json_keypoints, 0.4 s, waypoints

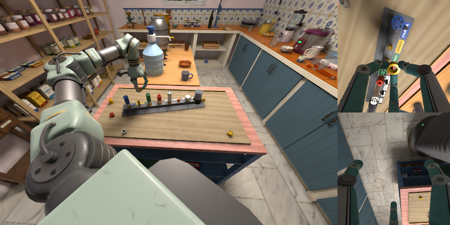R 396 -381 268, 0 0 -100, 0 100 0, 142, tips 0 -82 147, 71 41 147, -71 41 147. L 435 561 169, 0 1 -100, -10 100 1, 24, tips 0 19 147, 17 -10 146, -18 -10 146. Base. Head 39 46. Camera 87 51 573, 54 43 -73, 62 -78 0
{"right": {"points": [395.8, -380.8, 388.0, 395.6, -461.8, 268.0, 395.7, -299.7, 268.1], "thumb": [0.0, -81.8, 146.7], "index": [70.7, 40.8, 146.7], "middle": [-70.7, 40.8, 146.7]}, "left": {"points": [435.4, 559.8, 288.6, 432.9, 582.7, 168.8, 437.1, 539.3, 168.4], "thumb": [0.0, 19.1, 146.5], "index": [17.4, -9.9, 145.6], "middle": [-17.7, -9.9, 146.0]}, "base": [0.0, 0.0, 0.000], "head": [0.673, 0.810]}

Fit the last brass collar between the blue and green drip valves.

{"right": {"points": [396.4, -380.8, 387.8, 396.0, -461.7, 267.7, 396.0, -299.6, 267.9]}, "left": {"points": [401.7, 562.2, 253.7, 400.2, 577.1, 133.8, 402.3, 548.7, 133.6], "thumb": [0.0, 11.8, 143.8], "index": [7.4, -5.8, 140.8], "middle": [-6.6, -3.4, 140.9]}}
